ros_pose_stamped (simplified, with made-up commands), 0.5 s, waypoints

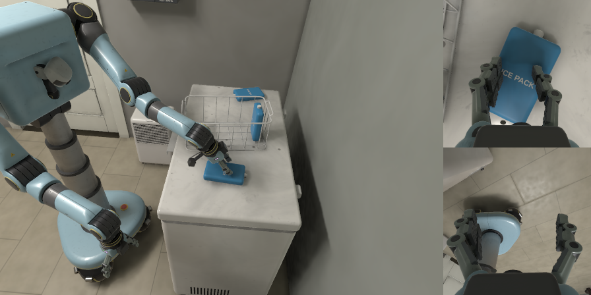R 513 -242 739, -1 0 -100, 0 -100 0, 104. L 698 200 897, 33 40 -86, 66 -75 -9, 47. Camera 974 -476 1682, -30 66 -68, 89 46 5
right_pose: {position: {x: 0.5130, y: -0.2420, z: 0.7388}, orientation: {x: -1.000, y: 0.000, z: 0.006, w: 0.001}}
right_gripper: {position: 0.1040}
left_pose: {position: {x: 0.6978, y: 0.2002, z: 0.8967}, orientation: {x: -0.905, y: -0.330, z: -0.231, w: 0.136}}
left_gripper: {position: 0.0468}

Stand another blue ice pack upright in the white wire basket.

right_pose: {position: {x: 0.5139, y: -0.2418, z: 0.7383}, orientation: {x: -1.000, y: 0.000, z: 0.007, w: 0.001}}
left_pose: {position: {x: 0.6473, y: 0.1801, z: 0.8870}, orientation: {x: -0.821, y: -0.541, z: -0.130, w: 0.129}}
left_gripper: {position: 0.0458}
